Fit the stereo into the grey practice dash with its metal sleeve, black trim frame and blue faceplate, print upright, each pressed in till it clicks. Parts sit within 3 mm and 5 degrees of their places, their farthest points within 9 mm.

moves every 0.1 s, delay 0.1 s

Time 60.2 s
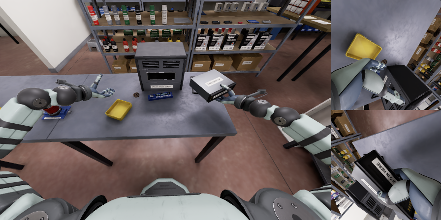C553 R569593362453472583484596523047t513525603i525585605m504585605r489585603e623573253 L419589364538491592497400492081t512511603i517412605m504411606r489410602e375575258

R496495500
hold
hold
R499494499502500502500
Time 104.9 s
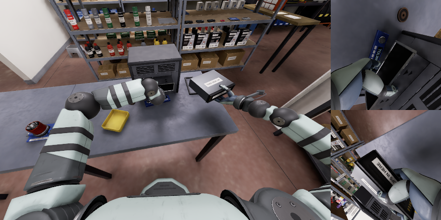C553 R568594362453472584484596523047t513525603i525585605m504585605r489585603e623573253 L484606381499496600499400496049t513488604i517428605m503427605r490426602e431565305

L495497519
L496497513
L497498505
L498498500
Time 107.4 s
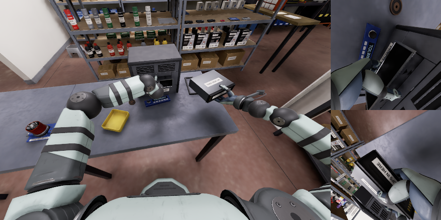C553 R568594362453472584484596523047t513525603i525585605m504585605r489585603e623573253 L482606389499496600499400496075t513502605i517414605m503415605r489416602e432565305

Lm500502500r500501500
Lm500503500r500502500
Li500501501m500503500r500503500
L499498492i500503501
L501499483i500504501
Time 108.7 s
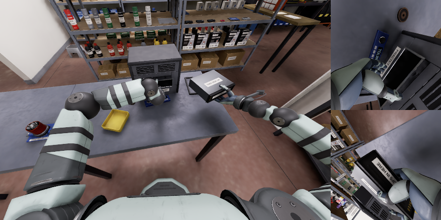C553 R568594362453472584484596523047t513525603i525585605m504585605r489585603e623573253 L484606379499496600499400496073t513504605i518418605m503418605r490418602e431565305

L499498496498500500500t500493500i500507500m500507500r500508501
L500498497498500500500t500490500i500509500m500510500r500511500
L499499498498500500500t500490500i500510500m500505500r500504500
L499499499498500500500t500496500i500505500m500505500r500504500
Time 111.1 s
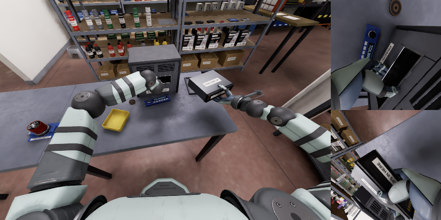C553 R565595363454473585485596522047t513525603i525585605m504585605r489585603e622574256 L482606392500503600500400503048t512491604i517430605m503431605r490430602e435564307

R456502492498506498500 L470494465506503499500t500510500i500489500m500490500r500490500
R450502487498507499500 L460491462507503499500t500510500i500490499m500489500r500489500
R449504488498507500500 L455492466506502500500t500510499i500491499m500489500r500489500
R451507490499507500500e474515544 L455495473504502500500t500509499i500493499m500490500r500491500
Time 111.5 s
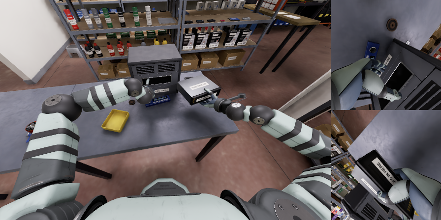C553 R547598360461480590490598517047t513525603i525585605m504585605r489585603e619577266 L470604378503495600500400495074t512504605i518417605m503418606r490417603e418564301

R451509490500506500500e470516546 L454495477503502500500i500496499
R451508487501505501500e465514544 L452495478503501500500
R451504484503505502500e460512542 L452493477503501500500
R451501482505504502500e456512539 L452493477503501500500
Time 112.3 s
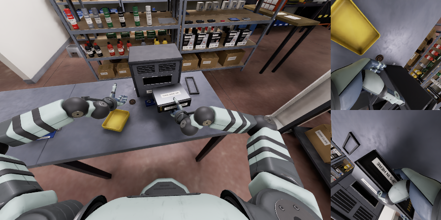C553 R507605350472476593491597522047t513525603i525585605m504585605r489585603e586588301 L432599360507487599498401487081t512511603i518413605m503410606r489410602e381566270

R468490500506502502500e467511506 L479496490
R481489507505503501500e479490508 L490496494501500500500
R491491510504504500500e486480509
R497492506504503500500e493482505
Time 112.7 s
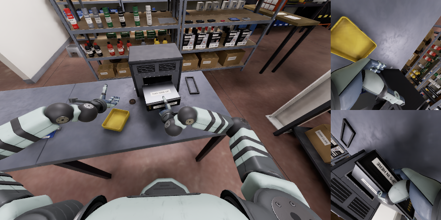C553 R495603352475471593491596527047t513525603i525585605m503585605r489585603e571597304 L424598357507486599498401486081t512511603i518413605m503410606r489410602e376567259

R500492500e498487502
Re500489501
Re501489501
Re501489501
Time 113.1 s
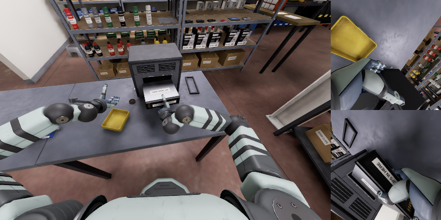C553 R495603354477471593492596528047t513525603i525585605m503585605r489585603e568595305 L424598357507486599498401486081t512511603i518413605m503410606r489410602e376567259

Re501490501
Re500490501
Re500490501 L501499498
Re500489501
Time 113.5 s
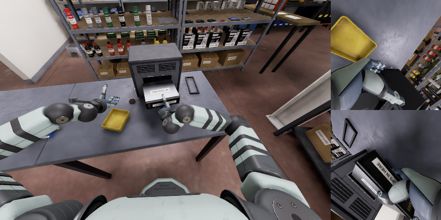C553 R495603354477471593492596528047t513525603i525585605m503585605r489585603e569595305 L424598357507486599498401486081t512511603i518413605m503410606r489410602e376567259

hold
hold
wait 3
L501498498
hold
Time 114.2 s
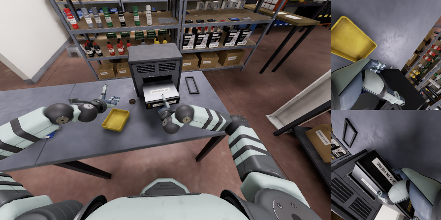C553 R495603354477471593492596528047t513525603i525585605m503585605r489585603e569594305 L424598357507486599498401486081t512511603i518413605m503410606r489410602e376567259

R500494496
hold
hold
hold
hold
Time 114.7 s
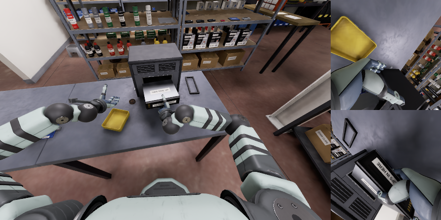C553 R495603354477471593492596528047t513525603i525585605m503585605r489585603e569594306 L424598357507486599498401486081t512511603i518413605m503410606r489410602e376567259

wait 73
R500493500e501475504 Le500495501
R500492503e503466507
R500491505503500500500e503467506
R500492504e502474503
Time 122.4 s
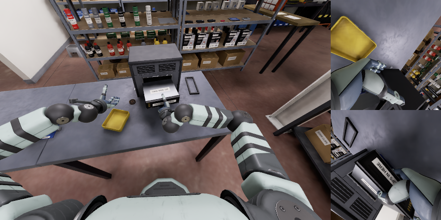C553 R494603356477470593492596529047t513525603i525585605m503585605r489585603e569589307 L424599357507486599498401486081t512511603i518413605m503410606r489410602e376567259

R500492504e501477503
R500493504e500478502
R500493503e500480502
R500493503e500482501
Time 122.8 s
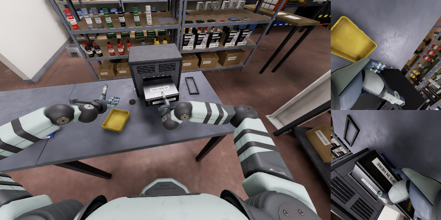C553 R494603359476470593492596529047t513525603i525585605m503585605r489585603e570582308 L424599357507486599498401486081t512511603i518413605m503410606r489410602e376567259

R499494503e499482501
R499494504e498482501
R499493504e498482502
R499494504e499484501
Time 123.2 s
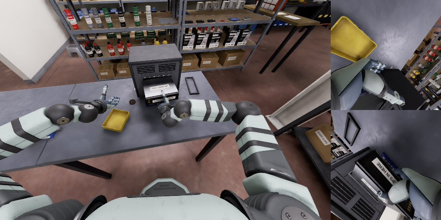C553 R494602362476470593492596529047t513525603i525585605m503585605r489585603e570578309 L424599357507486599498401486081t512511603i518413605m503410606r489410602e376567259

R501494503e501486501
R503494502e502487500
R503494501e501491500
R502494500503502501500e498495501
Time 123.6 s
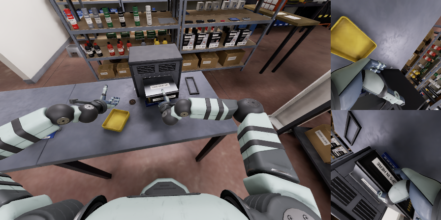C553 R494602364477471593492596528047t513525603i525585605m503586605r489585603e570575309 L424599357507486599498401486081t512511603i518413605m503410606r489410602e376567259

R498495500503503501500e493501502
R495494501503504501500e488504502
R493494501503505501500e485506503
R493494501502505501500e484504502
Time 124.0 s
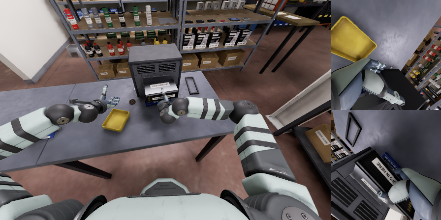C553 R493602365481470593494595529047t513525603i525585605m503586605r489585603e568577309 L424599357507486599498401486081t512511603i518413605m503410606r489410602e376567259

R496495499e489500502
R499495498e496495501
R500494497e499493501
Re500493500
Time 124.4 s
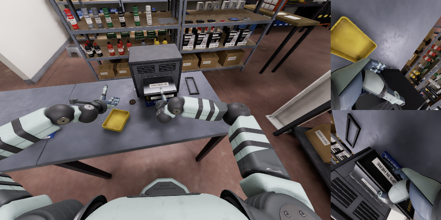C553 R492603366484471594495596529047t513525603i525585605m503585605r489585603e564581310 L424599357507486599498401486081t512511603i518413605m503410606r489410602e376567259

Re500492501
Re500492501
Re500493500
Re500492501
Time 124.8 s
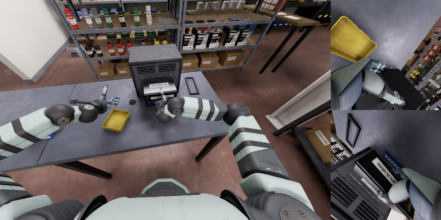C553 R492603366484471594495596529047t513525603i525585605m503585605r489585603e563581310 L424599357507486599498401486081t512511603i518413605m503410606r489410602e376567259

Re500491501
Re500492501
Re500494500
Re500492501
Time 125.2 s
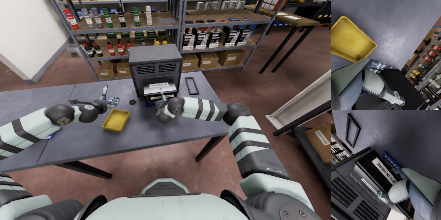C553 R492603366484471594494596529047t513525603i525585605m503585605r489585603e563581310 L424599357507486599498401486081t512511603i518413605m503410606r489410602e376567259

Re499491501
Re499492501
Re500494500
Re500492501
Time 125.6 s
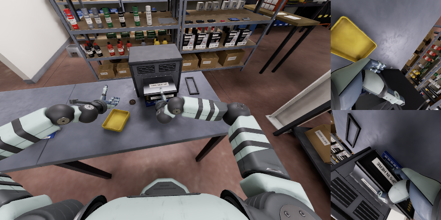C553 R492603366484471594495596529047t513525603i525585605m503586605r489585603e563581310 L424599357507486599498401486081t512511603i518413605m503410606r489410602e376567259

Re500492500
Re500492501
Re500492501
Re499492501
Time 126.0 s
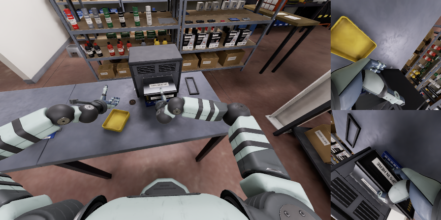C553 R492603366484471594494596529047t513525603i525585605m503585605r489585603e564581310 L424599357507486599498401486081t512511603i518413605m503410606r489410602e376567259

Re499492501
Re500493500
Re500492501
Re500493500
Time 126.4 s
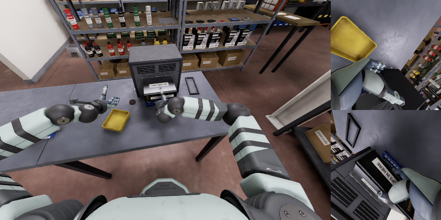C553 R492603366484471594494596529047t513525603i525585605m503586605r489585603e563581310 L424599357507486599498401486081t512511603i518413605m503410606r489410602e376567259

Re500492501
Re500492501
Re500493500
Re500492501
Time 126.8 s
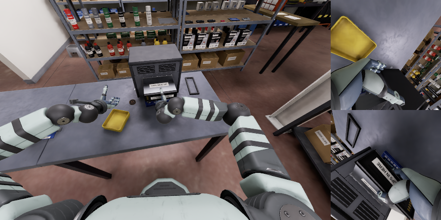C553 R492603366484471594495596529047t513525603i525585605m503585605r489585603e563581310 L424599357507486599498401486081t512511603i518413605m503410606r489410602e376567259

Re500492500
Re499492501
Re499492501
Re500493500
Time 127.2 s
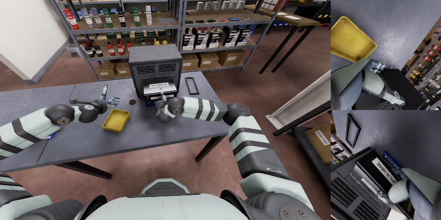C553 R492603366484471594495596529047t513525603i525585605m503585605r489585603e563581310 L424599357507486599498401486081t512511603i518413605m503410606r489410602e376567259

Re500492501
Re500493500
Re500492501
Re500491501
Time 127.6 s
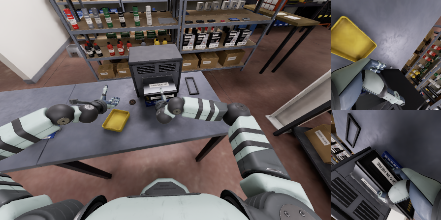C553 R492603366484471594494596529047t513525603i525585605m503585605r489585603e564581310 L424599357507486599498401486081t512511603i518413605m503410606r489410602e376567259

Re499491501
Re499492501
Re500494500
Re500493501
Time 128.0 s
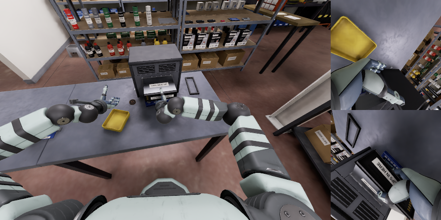C553 R492603366484471594495596529047t513525603i525585605m503585605r489585603e563581310 L424599357507486599498401486081t512511603i518413605m503410606r489410602e376567259

Re500493500
Re500491501
Re500492500
Re500492501
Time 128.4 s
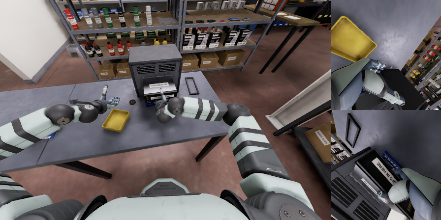C553 R492603366484471594494596529047t513525603i525585605m503586605r489585603e563581310 L424599357507486599498401486081t512511603i518413605m503410606r489410602e376567259

Re499492501
Re499492501
Re500493500
Re500492501
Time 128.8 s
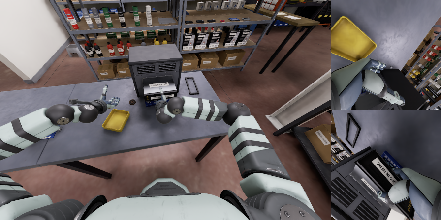C553 R492603366484471594495596529047t513525603i525585605m503586605r489585603e563581310 L424599357507486599498401486081t512511603i518413605m503410606r489410602e376567259

Re500493500
Re500492501
Re500492501
Re499492501
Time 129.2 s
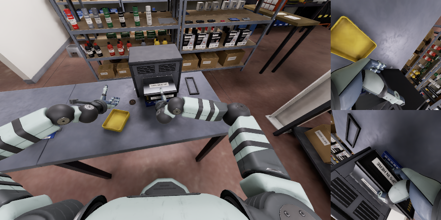C553 R492603366484471594494596529047t513525603i525585605m503586605r489585603e564581310 L424599357507486599498401486081t512511603i518413605m503410606r489410602e376567259

Re500493500
Re500492501
Re500492500
Re499492501
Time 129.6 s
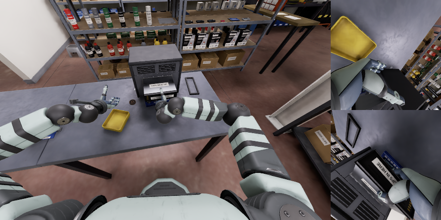C553 R492603366484471594494596529047t513525603i525585605m503585605r489585603e564581310 L424599357507486599498401486081t512511603i518413605m503410606r489410602e376567259

Re499492501
Re500493500
Re500492501
Re500493500
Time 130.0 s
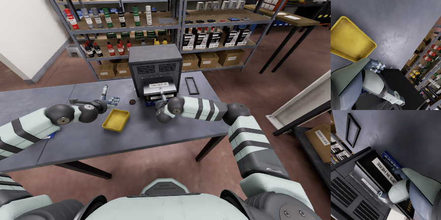C553 R492603366484471594494596529047t513525603i525585605m503586605r489585603e563581310 L424599357507486599498401486081t512511603i518413605m503410606r489410602e376567259

Re500492501
Re500492501
Re500493500
Re500492501
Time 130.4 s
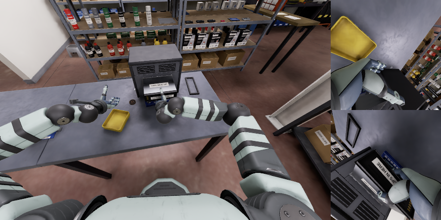C553 R492603366484471594495596529047t513525603i525585605m503585605r489585603e564581310 L424599357507486599498401486081t512511603i518413605m503410606r489410602e376567259

Re499491501
Re499491501
Re500494500
Re500493501
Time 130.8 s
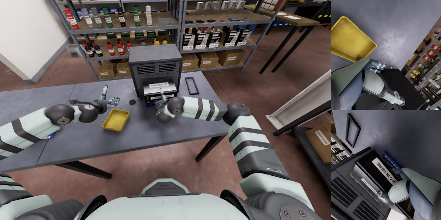C553 R492603366484471594495596529047t513525603i525585605m503586605r489585603e563581310 L424599357507486599498401486081t512511603i518413605m503410606r489410602e376567259

Re500493500
Re500492501
Re500492500
Re500491501
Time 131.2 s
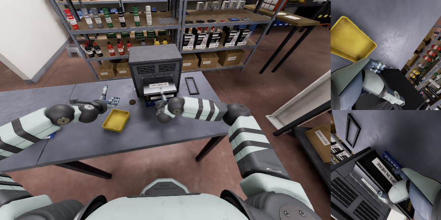C553 R492603366484471594494596529047t513525603i525585605m503585605r489585603e564581310 L424599357507486599498401486081t512511603i518413605m503410606r489410602e376567259

Re499492501
Re499492501
Re500493500
Re500492501
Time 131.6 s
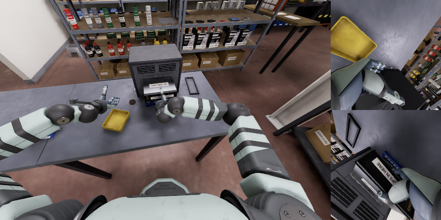C553 R492603366484471594495596529047t513525603i525585605m503586605r489585603e563581310 L424599357507486599498401486081t512511603i518413605m503410606r489410602e376567258

Re500493500
Re500492501
Re500492501
Re500493500
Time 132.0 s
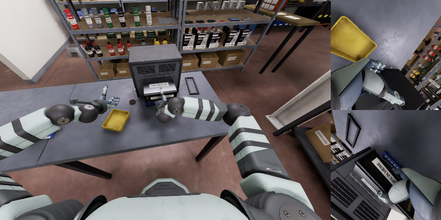C553 R492603366484471594494596529047t513525603i525585605m503586605r489585603e564581310 L424599357507486599498401486081t512511603i518413605m503410606r489410602e376567259

Re500492501
Re499491501
Re499492501
Re500494500
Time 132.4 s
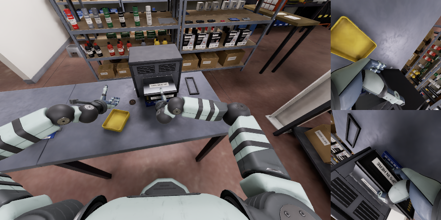C553 R492603366484471594495596529047t513525603i525585605m503585605r489585603e563581310 L424599357507486599498401486081t512511603i518413605m503410606r489410602e376567259

Re500492501
Re500491501
Re500492501
Re500493501
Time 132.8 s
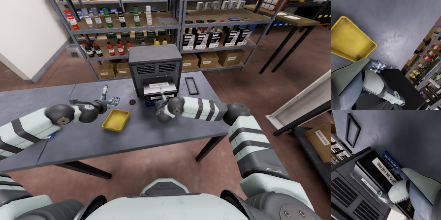C553 R492603366484471594495596529047t513525603i525585605m503585605r489585603e563581310 L424599357507486599498401486081t512511603i518413605m503410606r489410602e376567259

Re500493500
Re500492501
R500495498e499490501
R499495504e498485502
R498494511e496480503
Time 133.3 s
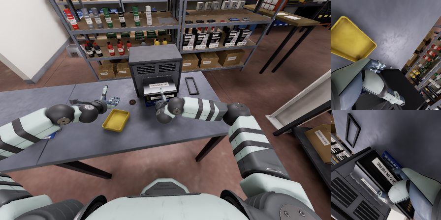C553 R492603366484471594494596529047t513525603i525585605m503585605r489585603e563581310 L424599357507486599498401486081t512511603i518413605m503410606r489410602e376567259

R497494518e494477503
R496495522e493477502
R496494524503500500500e491480502
R496494524e489484502
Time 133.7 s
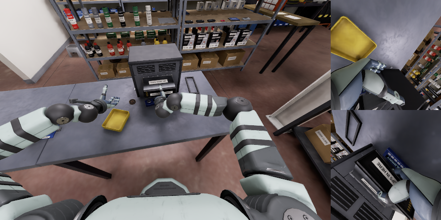C553 R490603374484471594495596529047t513525603i525585605m503585605r489585603e561574311 L424599357507486599498401486081t512511603i518413605m503410606r489410602e376567258

R497495521e490490500
R497494518e490492501
R498494513e492496501
R499494508e493495501
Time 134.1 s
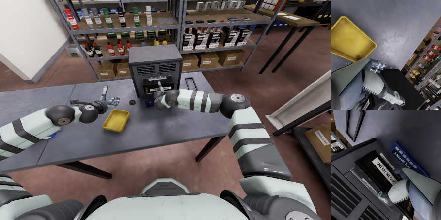C553 R489603384484471594495596529047t513525603i525585605m503585605r489585603e557571311 L424600356507486599498401486081t512511603i518413605m503410606r489410602e376567258

R500494503
hold
hold
hold
hold
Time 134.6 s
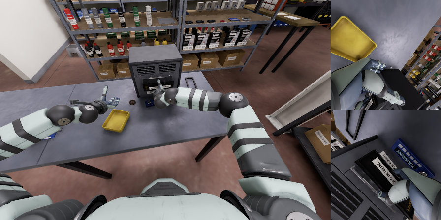C553 R488603387484471594495596529048t513525603i525585605m503586605r489585603e556570311 L424600356507486599498401486081t512511603i518413605m503410606r489410602e376567258

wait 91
R501498498501500500500t503521491i500488502m500488500r500491501
R501499497t501505499i500497501m500497501r500498500
R500501497t500499500i500501500m500501500r500501500
R500502498
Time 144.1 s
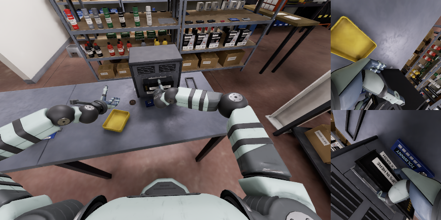C553 R488603387484471594495596528050t514524603i525587604m504587605r489586602e556570311 L424600356507486599498401486081t512511603i518413605m503410606r489410602e376567258

R500503498i500500501r500501501
R500504497t499500500m500501501
R502504487t500497500i500501500m500502501r500501500
R505503474t499490500i497501499m500502500r500501500
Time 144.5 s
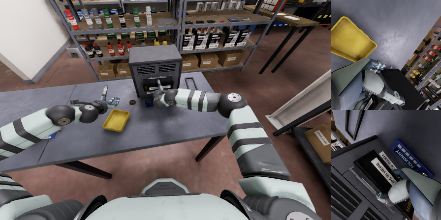C553 R488604387484470594495595530055t513521603i525589604m504588606r489588603e555570312 L424600357507486599498401486081t512511603i518413605m503410606r489410602e376567259

R508501462499500500500t499481500i494501499r500502499
R509497457498500499500t500474499i494500500
R506486471494498498500t500478500
R503479489490496497500
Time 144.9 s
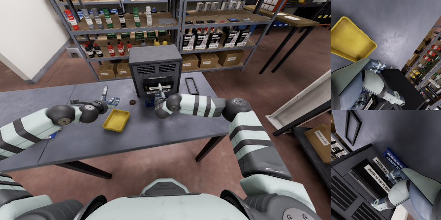C553 R490604372483472595496596527078t512498604i519588605m504590605r489589602e561575311 L424600357507486599498401486081t512511603i518413605m503410606r489410602e376567259

R501480505490497497500i499501500
R499485514493498498500t500499500
R498491515496499499500t500499500
R498496514
